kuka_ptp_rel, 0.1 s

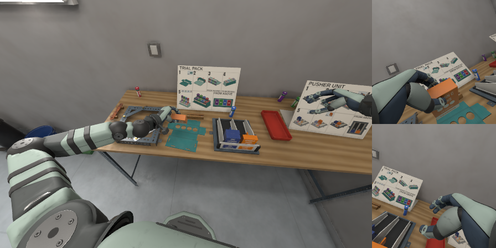R joints 110 69 98 79 60 -17 -59, 583 -358 336, 20 54 -82, 98 -4 21, 40, tips 13 13 104, 20 65 106, 5 65 105, -8 34 56. L joints 79 71 91 127 8 34 -60, 540 159 198, 45 -52 -73, -87 -7 -49, 23, tips 13 -20 104, 20 -55 105, 5 -56 105, -8 -36 47. Torso joints 769. Base. Camera 130 18 640, 64 15 -75, 23 -97 0

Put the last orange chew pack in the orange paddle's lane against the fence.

R: PTP_REL {A1 -0.01, A2 0.00, A3 -0.01, A4 -0.06, A5 -0.01, A6 -0.04, A7 -0.05}
R: GRIP(39.8)
L: PTP_REL {A1 0.02, A2 -0.05, A3 0.01, A4 0.00, A5 0.04, A6 0.05, A7 0.02}
L: GRIP(7.9)
SET_base({forward -8.8, left -27.4, turn_left 1.11})
